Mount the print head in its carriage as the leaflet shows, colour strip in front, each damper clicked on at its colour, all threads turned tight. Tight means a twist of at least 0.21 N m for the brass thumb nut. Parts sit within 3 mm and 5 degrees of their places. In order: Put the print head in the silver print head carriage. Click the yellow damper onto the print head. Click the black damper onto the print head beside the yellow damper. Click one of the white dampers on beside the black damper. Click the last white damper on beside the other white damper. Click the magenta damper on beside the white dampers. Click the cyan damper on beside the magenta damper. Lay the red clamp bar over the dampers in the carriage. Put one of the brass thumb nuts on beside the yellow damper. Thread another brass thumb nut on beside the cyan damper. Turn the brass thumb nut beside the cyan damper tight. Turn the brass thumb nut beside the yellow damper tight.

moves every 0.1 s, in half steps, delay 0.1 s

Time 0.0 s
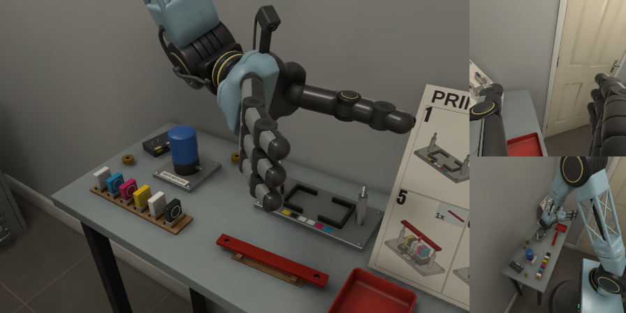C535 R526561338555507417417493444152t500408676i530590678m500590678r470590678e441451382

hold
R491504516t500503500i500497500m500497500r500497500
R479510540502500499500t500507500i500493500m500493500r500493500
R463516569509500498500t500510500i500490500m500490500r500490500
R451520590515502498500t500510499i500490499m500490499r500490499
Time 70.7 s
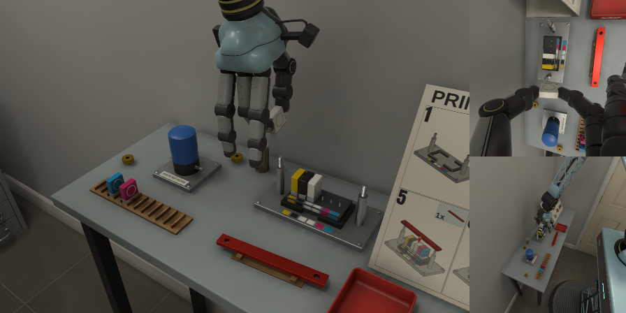C535 R517584398522597511445522420027t500475675i530608670m500525677r470595676e486416335

R565536482492500512500e534568457
R567552481493500517500
R562570486495500517500
R548586490496500515500
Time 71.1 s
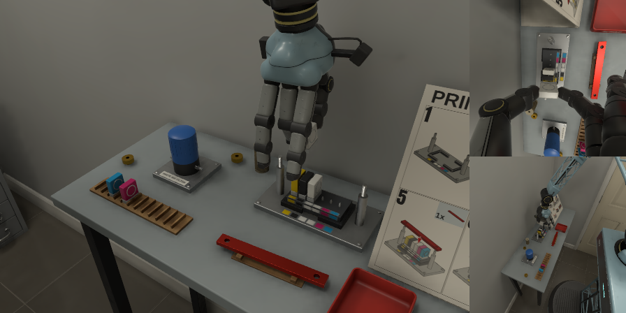C535 R531593395510599507443512419027t500475675i530608670m500525677r470595676e495435326

R533592492497500512500
R518578496
R505552497
R498522499499500498500
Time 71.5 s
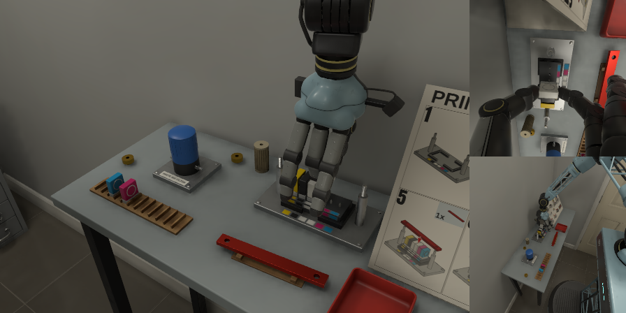C535 R537611393503600505442505419027t500475675i530608670m500525677r470595676e500452325

hold
hold
hold
R499502502
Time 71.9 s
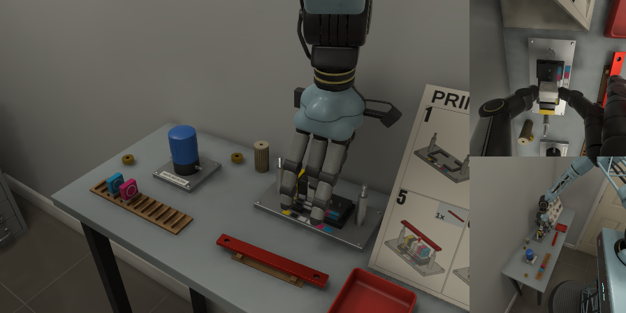C535 R537612393503600504442505419027t500475675i530608670m500525677r470595676e500452326

R497506503498500501500
R497508505
R497508505498498501500
R495508505496498501500
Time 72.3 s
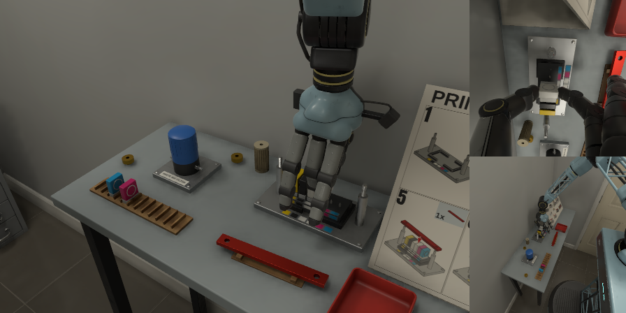C535 R537614394502600503442504418027t500475675i530608670m500525677r470595676e501454328

R495510505
R497510503498500501500
R498510501
R500510500
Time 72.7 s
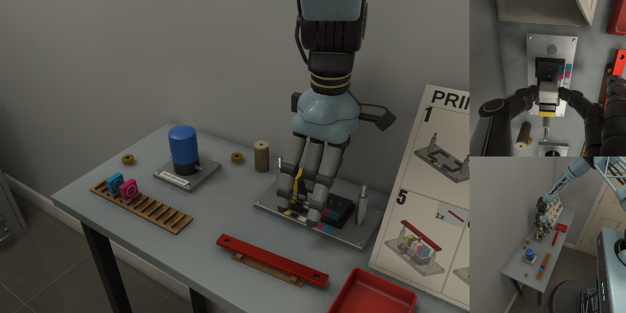C535 R536616395502600501443501418027t500475675i530608670m500525677r470595676e501456330

R500512500
R500512500
R500510500
R500512500
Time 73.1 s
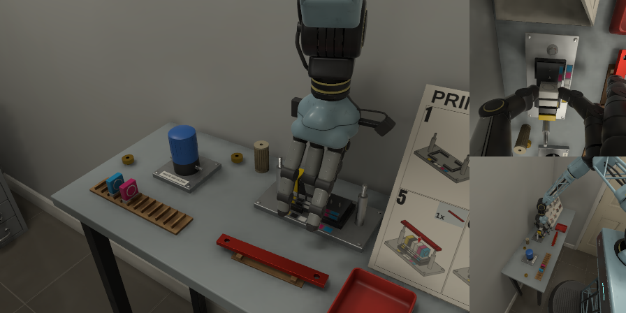C535 R536618395502600501443502418027t500475675i530608670m500526677r470595676e502457331

R500516500
R498520499
R500522500
R500500500
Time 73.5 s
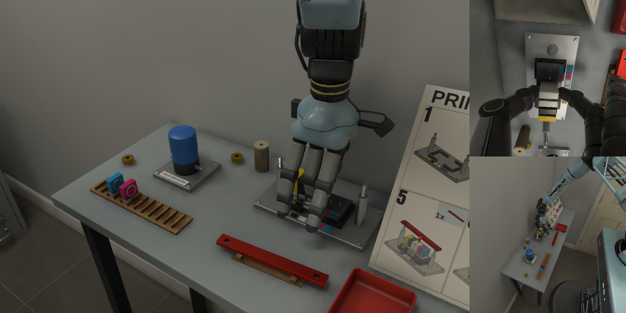C535 R536618395502600501443502418027t500476674i530608670m500526677r470595676e502458331

hold
hold
hold
hold
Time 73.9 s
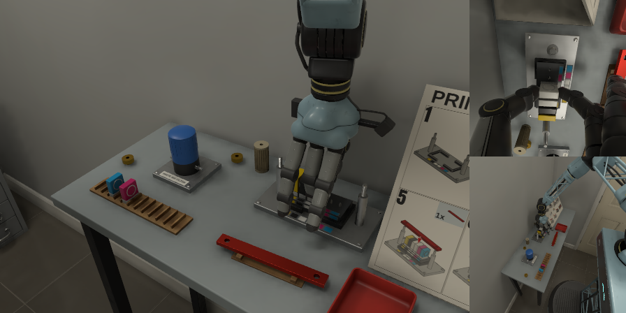C535 R536618395502600501443501418027t500475675i530608670m500526677r470595676e502458331

hold
R500500500
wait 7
Rt500516494m500473490
R498502499t500505499m500492498
Rt500499500m500500501
Rm500501500
hold
R500498500t500500499m500500499
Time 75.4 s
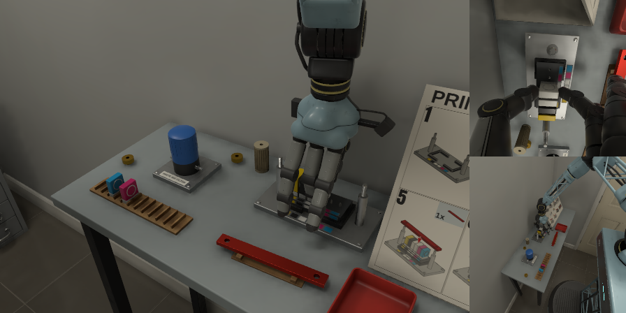C535 R536618395502600501443502418032t500473675i530608670m500528678r470595676e502457331

R500474500t500497500i500501499m500503500r500502499
R494448500t500491500i500507495m500507500r500512494
R465442505502500492500t500486501i500510493m500510500r500520489
R433454511506500485500t500489501i500511492m500507500r500517490
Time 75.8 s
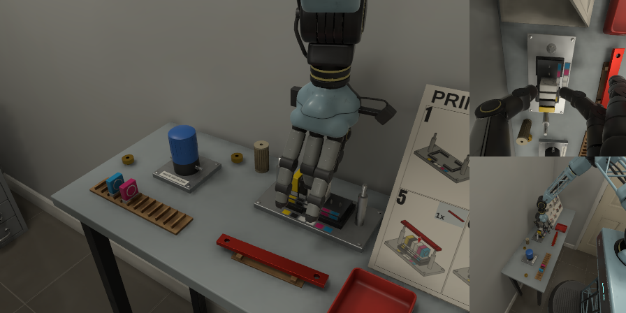C535 R533610395504600501443503418045t500466675i530613666m500534678r470605671e500448331

R426470513507500483500t500494501i500508493r500514491
R442484509506500487500i500506495r500511492
R455496504505498491500t500499500i500506495r500509493e488470530
R458500503505500491500e497494495
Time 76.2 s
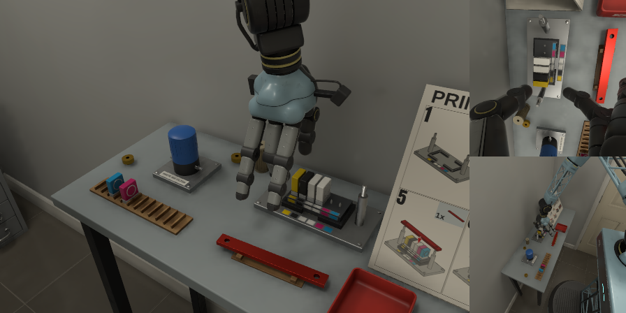C535 R520606397515599506444513418054t500460676i530623659m500538678r470621660e495434341

R457500505505500489500r500503497e503508472
R457500505505500489500
R450502507508500488500
R438504508510500484500
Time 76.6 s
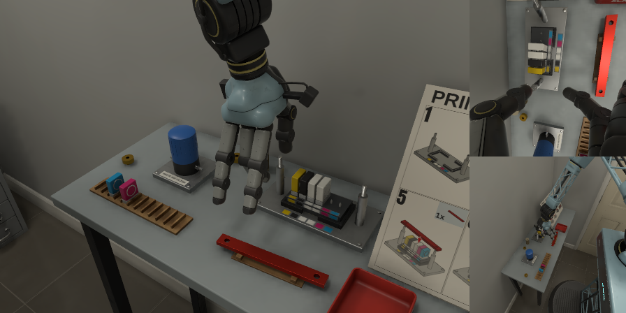C535 R511606398523597510445521419055t500460676i530624658m500538678r470624657e496438333

R427504509511500482500
R418504513510500484500
R400508519510498492500
R385512521506498502500
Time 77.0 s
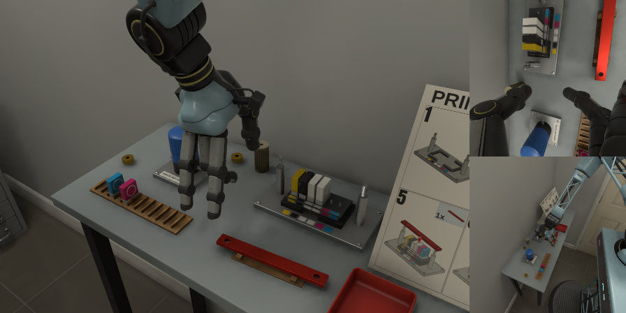C535 R493606401532593518448533421055t500460676i530624658m500538678r470624657e500451322

R381514520499498512500e513548522
R380516521494500521500e511530544
R380516522488500528500e508514570
R383516520486498529500
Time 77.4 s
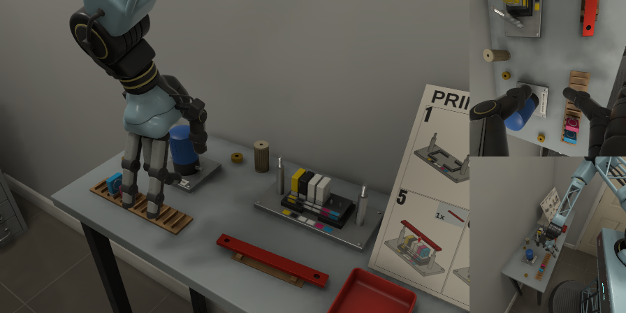C535 R467609405519597515445523420055t500460676i530624658m500538678r470624657e502459331

R387518521484498527500
R395522519486500523500i500501499
R417524515490500516500
R445520510
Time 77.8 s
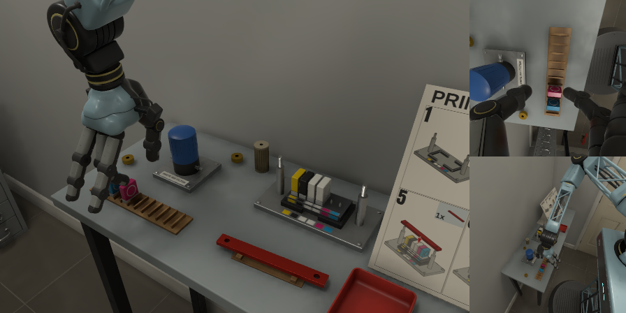C535 R443614409504600505443506418055t500460676i530623658m500538678r470624657e503464347

R474512503497498503500
R492504500
hold
Ri500502498
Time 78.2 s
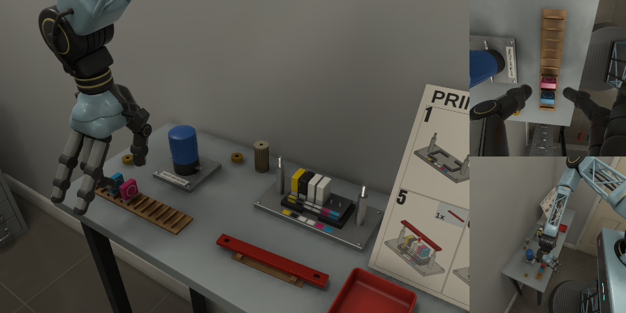C535 R441615409503600504444505417055t500460676i530623658m500538678r470624657e503467351

hold
R500498500
R500498500500502500500
R501498498
hold
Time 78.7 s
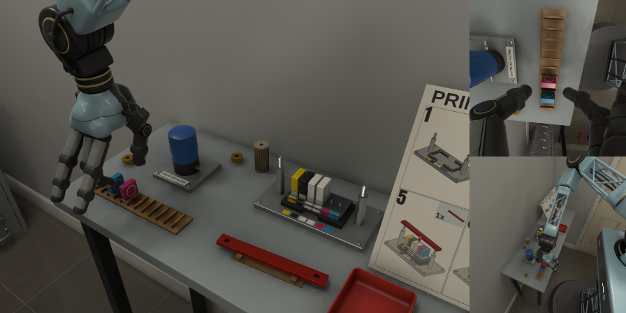C535 R441615409503600504443505418055t500460676i530623659m500538678r470624657e503466350

hold
hold
hold
R502500501
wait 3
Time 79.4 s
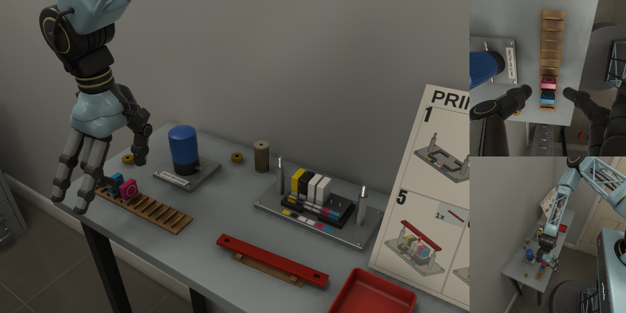C535 R441615409503600504443505418055t500460676i530623659m500538678r470624657e503466350

hold
R499500502500498500500
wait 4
R500498500
hold
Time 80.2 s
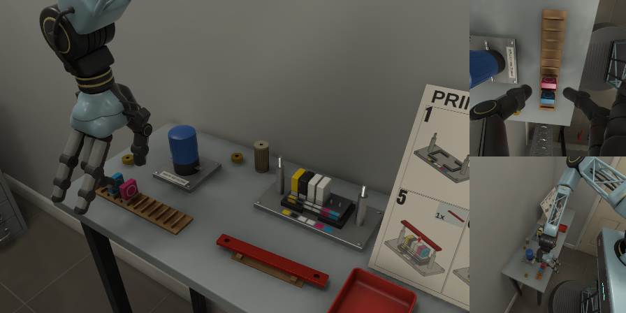C535 R441615409503600504444505417055t500460676i530623659m500538678r470624657e502466350

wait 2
R498500499
R499502498
R499502498500502500500
R500500500
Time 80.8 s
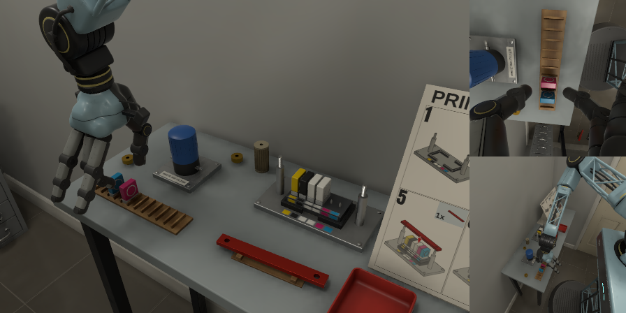C535 R441615409503600504444505418055t500460676i530623659m500538678r470624657e503466350

hold
hold
R499524502t500502500i500502498m500499500e502530501
R498544501t500505500m500495500
